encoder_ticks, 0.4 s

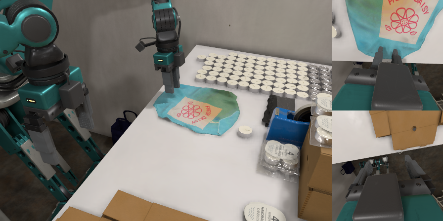R joints 88 60 -81 112 -92 94 -129, 433 -265 176, 9 -1 -100, 0 -100 1, 94. L joints 85 45 -102 105 76 -71 55, 462 184 48, 14 -2 -99, -13 -99 0, 28. Torso joints 103. Camera 747 -584 527, -30 76 -57, 93 37 1
3049,2734,1124,3320,996,3117,582,94,3018,2562,885,3240,2912,1239,2675,28,103

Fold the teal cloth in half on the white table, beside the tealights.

3054,2736,1113,3322,996,3110,583,94,3062,2412,897,3096,2979,1207,2708,25,105
